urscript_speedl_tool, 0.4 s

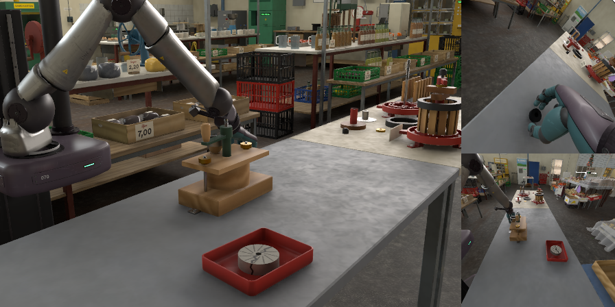R 15 425 1328, 0 100 0, 56 0 83, 37, tips 15 22 124, 23 74 125, 6 74 125, -10 40 66, -21 40 59. Base. Camera 446, 0 28 96, 100 1 0

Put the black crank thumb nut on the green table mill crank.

speedl(in_tool([0.000, 0.000, 0.002, 0.00, 0.00, 0.00]), a=5)
rq_move(163)
set_thumb([0.000, 0.002, 0.003])
set_index([0.000, -0.009, 0.001])
set_middle([0.000, -0.012, 0.002])
set_ring([0.000, 0.000, 0.000])
set_little([-0.001, -0.003, 0.000])
set_base([0.000, 0.000, 0.000])
